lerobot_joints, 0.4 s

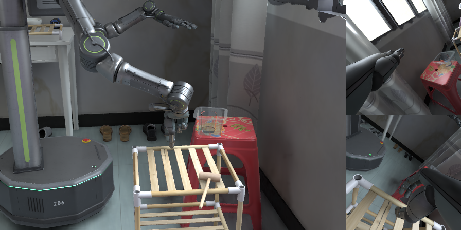R joints 9 48 49 88 -85 -114, 423 -633 568, 0 2 -100, 21 98 2, 35, tips 18 29 148, 28 82 149, 7 82 149, -12 48 79, -26 46 71. L joints 26 12 95 56 -71 -41, 691 128 805, 25 -35 -90, -52 74 -43, 35, tips 66 -123 88, 32 -171 115, 5 -182 121, -21 -173 116, -48 -146 101. Torso joints 665. Camera -10 -1998 1205, 29 89 -35, 95 -30 1
{"right_j1.pos": 8.7, "right_j2.pos": 48.4, "right_j3.pos": 49.3, "right_j4.pos": 87.7, "right_j5.pos": -85.2, "right_j6.pos": -114.0, "right_grip.pos": 31, "right_thumb_x.pos": 18.0, "right_thumb_y.pos": 29.1, "right_thumb_z.pos": 148.1, "right_index_x.pos": 28.3, "right_index_y.pos": 82.2, "right_index_z.pos": 149.2, "right_middle_x.pos": 7.4, "right_middle_y.pos": 82.3, "right_middle_z.pos": 149.0, "right_ring_x.pos": -11.8, "right_ring_y.pos": 47.8, "right_ring_z.pos": 78.6, "right_little_x.pos": -25.7, "right_little_y.pos": 46.4, "right_little_z.pos": 71.1, "left_j1.pos": 25.7, "left_j2.pos": 12.3, "left_j3.pos": 95.1, "left_j4.pos": 56.4, "left_j5.pos": -71.5, "left_j6.pos": -41.1, "left_grip.pos": 31, "left_thumb_x.pos": 65.8, "left_thumb_y.pos": -123.4, "left_thumb_z.pos": 88.3, "left_index_x.pos": 32.1, "left_index_y.pos": -170.7, "left_index_z.pos": 115.1, "left_middle_x.pos": 4.9, "left_middle_y.pos": -182.0, "left_middle_z.pos": 120.9, "left_ring_x.pos": -20.9, "left_ring_y.pos": -172.5, "left_ring_z.pos": 116.1, "left_little_x.pos": -47.6, "left_little_y.pos": -146.1, "left_little_z.pos": 100.8, "t1.pos": 665.3}

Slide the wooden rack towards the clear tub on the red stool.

{"right_j1.pos": 11.6, "right_j2.pos": 45.9, "right_j3.pos": 41.2, "right_j4.pos": 85.0, "right_j5.pos": -83.9, "right_j6.pos": -119.4, "right_grip.pos": 18, "right_thumb_x.pos": 18.1, "right_thumb_y.pos": 37.2, "right_thumb_z.pos": 148.1, "right_index_x.pos": 28.3, "right_index_y.pos": 74.2, "right_index_z.pos": 149.3, "right_middle_x.pos": 7.4, "right_middle_y.pos": 74.3, "right_middle_z.pos": 149.1, "right_ring_x.pos": -11.8, "right_ring_y.pos": 48.6, "right_ring_z.pos": 78.6, "right_little_x.pos": -25.3, "right_little_y.pos": 45.7, "right_little_z.pos": 71.0, "left_j1.pos": 25.7, "left_j2.pos": 12.3, "left_j3.pos": 95.2, "left_j4.pos": 56.4, "left_j5.pos": -71.5, "left_j6.pos": -41.0, "left_grip.pos": 31, "left_thumb_x.pos": 65.7, "left_thumb_y.pos": -123.3, "left_thumb_z.pos": 88.3, "left_index_x.pos": 32.0, "left_index_y.pos": -171.0, "left_index_z.pos": 114.4, "left_middle_x.pos": 4.8, "left_middle_y.pos": -182.1, "left_middle_z.pos": 120.9, "left_ring_x.pos": -20.8, "left_ring_y.pos": -172.0, "left_ring_z.pos": 116.7, "left_little_x.pos": -47.2, "left_little_y.pos": -146.5, "left_little_z.pos": 101.1, "t1.pos": 665.3}
